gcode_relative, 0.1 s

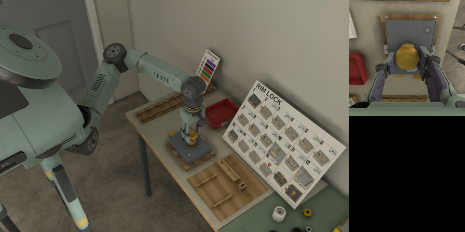R 619 -178 107, 0 0 -100, -100 10 0, 45. Base. Camera 21 -814 1106, 43 55 -72, 77 -63 -1

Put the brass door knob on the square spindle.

G91 G1 X0.0 Y0.0 Z-2.3 A0.0 B0.0 C0.0 S35.2
